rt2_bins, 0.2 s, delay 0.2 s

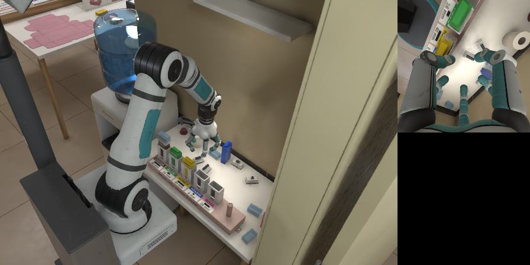R 512 155 190, -3 8 -100, 95 -30 -5, 65, tips 0 -40 146, 44 -14 146, 24 33 146, -24 33 147, -41 -13 146. Base. Camera -191 -551 1185, 51 53 -68, 74 -68 3

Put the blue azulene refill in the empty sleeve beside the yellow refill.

0 164 125 126 126 117 73 150 128 128 128 127 128 128 128 128 128 128 128 128 128 128 128 128 128 128
